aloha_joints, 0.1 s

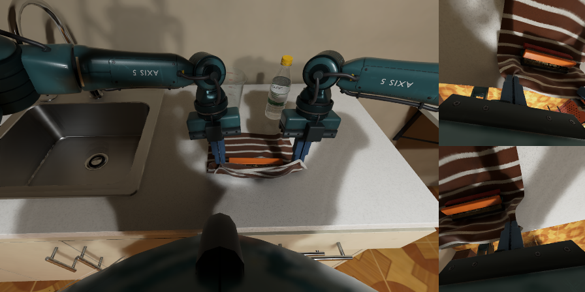R joints 92 43 -100 100 -79 88 55, 425 -190 1009, -22 1 -98, -1 -100 -1, 2. L joints 94 16 -103 86 -70 76 67, 428 -1 1007, -22 -13 -97, 2 -99 13, 2. Torso joints 478. Base. Head 0 48. Camera 108 0 1404, 67 0 -74, 0 -100 0
[1.633, 0.276, -1.798, 1.506, -1.229, 1.329, 1.163, 0.02, 1.606, 0.756, -1.747, 1.739, -1.382, 1.533, 0.969, 0.02, 0.478, 0.000, 0.000, 0.000, 0.002, 0.838]

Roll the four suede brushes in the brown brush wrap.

[1.591, 0.226, -1.773, 1.331, -1.132, 1.433, 1.051, 0.03, 1.585, 0.682, -1.742, 1.571, -1.296, 1.616, 0.879, 0.03, 0.478, 0.000, 0.000, 0.000, 0.002, 0.836]
